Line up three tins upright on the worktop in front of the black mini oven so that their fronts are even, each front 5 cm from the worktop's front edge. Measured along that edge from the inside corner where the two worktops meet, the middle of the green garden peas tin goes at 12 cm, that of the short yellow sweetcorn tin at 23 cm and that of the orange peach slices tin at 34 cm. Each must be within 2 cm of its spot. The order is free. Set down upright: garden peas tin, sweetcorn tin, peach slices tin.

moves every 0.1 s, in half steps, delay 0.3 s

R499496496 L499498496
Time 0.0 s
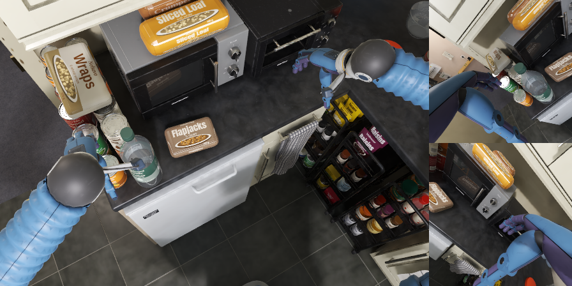C565 R570698385500600500452500588116t515473639i523611642m506611642r489611637e685654296 L438686319500600500548500412116t515527639i523389642m506389642r490388637e378682209

hold
R501496496
R505496497
R509496498
R513498499502502500500
R515498499501502502500
R518498500500502502500
R523498499500504502500e510506494
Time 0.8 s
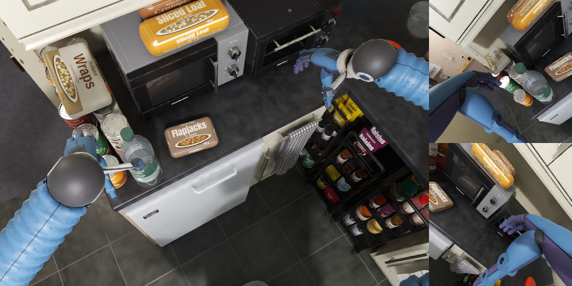C565 R571698385500600500452500588116t515473639i523611642m506611642r489611637e686655296 L438686319500600500548500412116t515527639i523389642m506389642r490388637e378682209

R525498500501504502500e513506491 L499496498
R527498498501504502500e514512493
R529500499501504502500e518516494
R533504502501504502500e520520494
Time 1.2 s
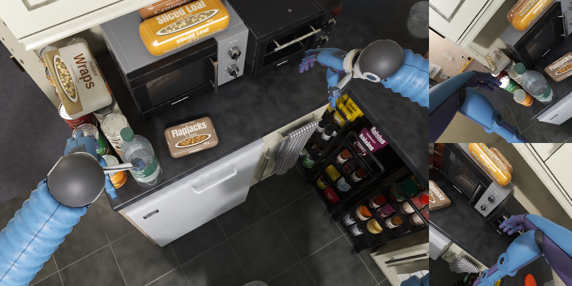C565 R576699386498600500454499589116t515473639i523611642m506611642r489611637e689658295 L438686319500600500548500412116t515527639i523389642m506389642r490388637e378682209

R534504502501504502500e520520493
R535508500499504504500e522524493
R535506498499504504500e524528493
R537508499499504504500e524530493
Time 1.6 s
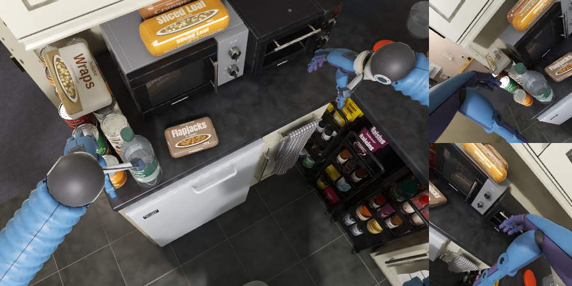C565 R582700387496600501457497590116t515473639i523611642m506611642r489611637e694661292 L438686319500600500548500412116t515527639i523389642m506389642r490388637e378681209

R537512499501504504500e525532492
R535514498501502504500e524534493
R533516498499502504500e526538496
R533518498499504506500e526540496
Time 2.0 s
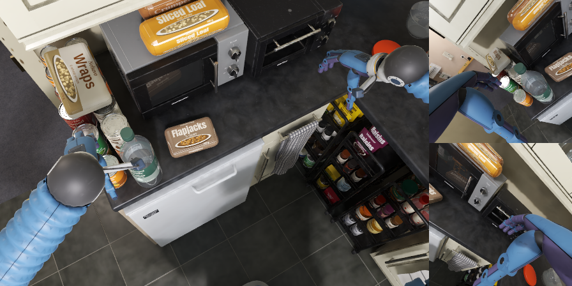C565 R590702387493600501460496591116t515473639i523611642m506611642r489611637e700668290 L438686319500600500548500412116t515527639i523389642m506389642r490388637e378682209

R531520499499504506500e526544496
R529522499501502506500e523546497
R526526496499502506500
R520526494499500506500
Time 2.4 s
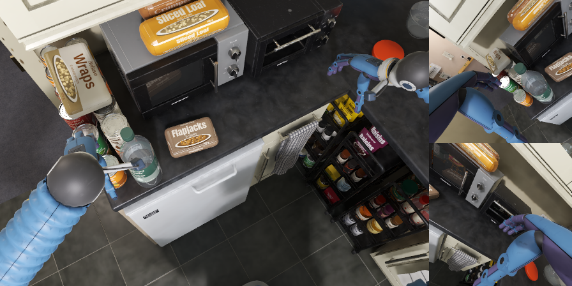C565 R597707387489599501462495592116t515473639i523611642m506611642r489611637e706677288 L438686319500600500548500412116t515527639i523389642m506389642r490388637e378682209

R515528495499500506500
R511530497499500506500
R507532496499498506500e514560512
R499534496499496506500e512566517
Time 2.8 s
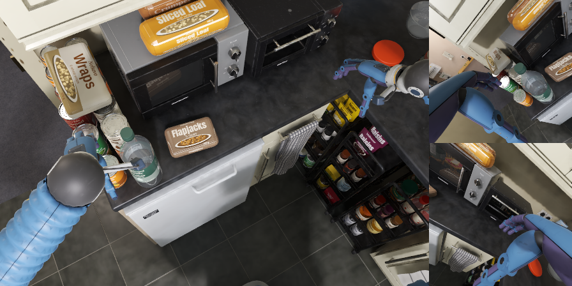C565 R602712387484599500463493593116t515473639i523611642m506611642r489612637e712688287 L438686319500600500548500412116t515527639i523389642m506389642r490388637e378682209

R493534494499496506500e507564520
R487532495501496506500e505564522
R479532493500496508500e500568527
R473530493499494506500e497566530
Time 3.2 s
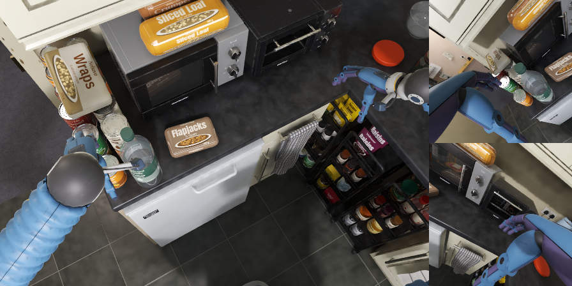C565 R604720387478598499462493592116t515473639i523611642m506611642r489611637e715701288 L438686319500600500548500412116t515527639i523389642m506389642r490388637e378682209

R465530492499492506500e492566535
R459528490501490506500e489568536
R453524489501490504500e481564543
R446522487501490504500e477560546
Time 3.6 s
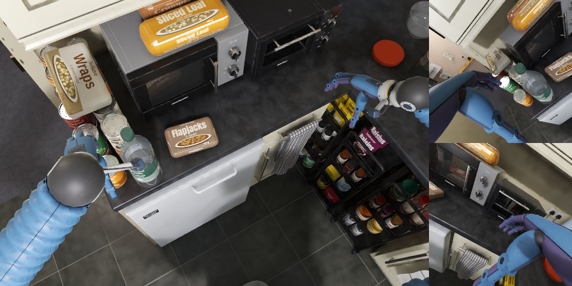C565 R599728386474596498460491591116t515473639i523611642m506611642r489611637e716713292 L438686319500600500548500412116t515527639i523389642m506389642r490388637e378682209

R440520485501488504500e472560547
R434516484503486505500e469554550 Le501500504
R430510483503486503500e467546552
R419508476505484503500e457542558
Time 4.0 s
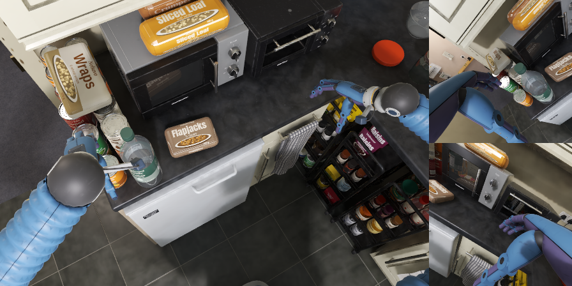C565 R589734385470595496453489588116t515473639i523611642m506611642r489612637e713725300 L438686319500600500548500412116t515527639i523389642m506389642r490388637e378682209

R412506473505484503500e453534559
R416502472506484501500e454524555
R419496470506484499500e454522555
R418494466508484500500e448516555
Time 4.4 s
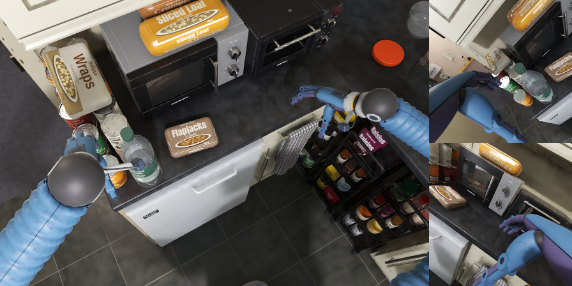C565 R575737382468595495445486582116t515473639i523611642m506611642r489612637e706735311 L438686319500600500548500412116t515527639i523389642m506389642r490388637e378682209

R414492463508482500500e446510555
R415488461511482498500e446500553
R416488457511482498500e440496553
R418484456511482497500e440490551
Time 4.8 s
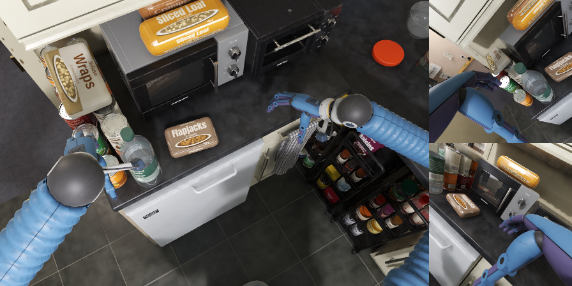C565 R557738376469595496435482574116t515473639i523611642m506611642r489612637e696739322 L438686319500600500548500412116t515527639i523389642m506389642r490388637e378682209

R419484452511482497500e439482549
R421482450514484495500e435476548
R424482447514484495500e438472545
R429482446515484495500e439464539
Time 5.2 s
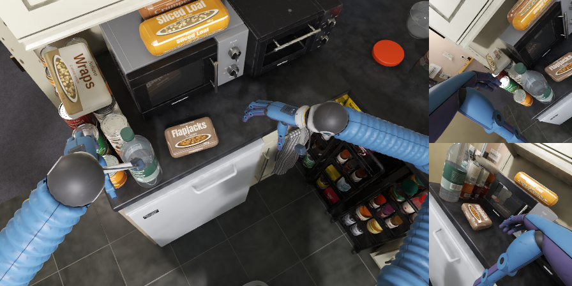C565 R539736368471596499426478563116t515473639i523611642m506611642r489612637e684738334 L438686319500600500548500412116t515527639i523389642m506389642r490388637e378682209

R433484445516484494500e438462536
R437482446516484494500e439456533
R439486444516484492500e441456531
R443486445516484492500e440450527
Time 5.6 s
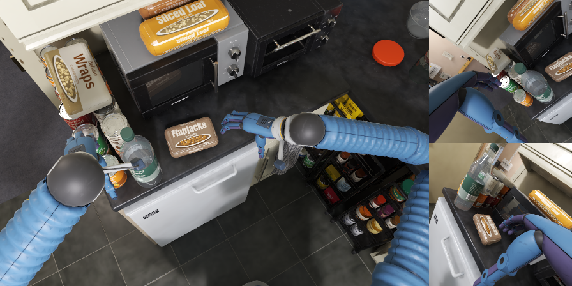C565 R522734358475597505418476551116t515473639i523611642m506611642r489612637e671731343 L438686320500600500548500412116t515527639i523389642m506389642r490388637e378682209

R449486449516486492500e441450523
R454488450518488492500e444446519
R457488448518488492500e445442514 Le500500502
R461490449518488492500e446442510
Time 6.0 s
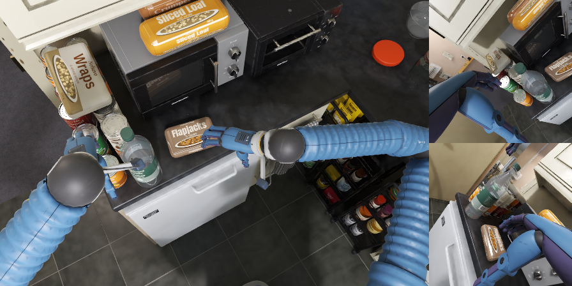C565 R509731347480597514411476538116t515473639i523611642m506611642r489612637e658720350 L438686319500600500548500412116t515527639i523389642m506389642r490388637e378682209

R466494455519488490500e449442506
R469494460517490490500e452440503
R472494460516490492500e453438497
R478496462518492492500e458444496
